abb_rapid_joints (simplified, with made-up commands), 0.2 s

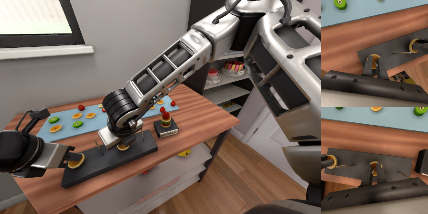R joints 122 13 -119 120 -99 53 86, 389 13 69, 39 16 -91, 41 -91 1, 13. L joints 122 57 -123 137 -104 57 55, 380 158 70, 37 -21 -90, -47 -88 1, 13. Torso joints 320. Base. Camera 121 -31 388, 75 -28 -59, -35 -94 0
T_ROB_R: MoveAbsJ [122.4,12.9,-118.7,119.9,-98.7,53.4,85.6], v10, fine, tool0;
T_ROB_R: g_MoveTo 12.7;
T_ROB_L: MoveAbsJ [121.7,56.6,-123.4,136.8,-103.8,57.2,55.3], v10, fine, tool0;
T_ROB_L: g_MoveTo 13.2;
Set_torso [319.5];
Set_base [0.0,0.0,0.0];

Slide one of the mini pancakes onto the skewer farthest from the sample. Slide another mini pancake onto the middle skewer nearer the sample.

T_ROB_R: MoveAbsJ [121.6,11.7,-120.6,120.0,-101.1,51.9,87.8], v100, fine, tool0;
T_ROB_L: MoveAbsJ [119.6,56.3,-124.5,136.8,-107.3,56.1,56.8], v100, fine, tool0;
Set_torso [318.0];
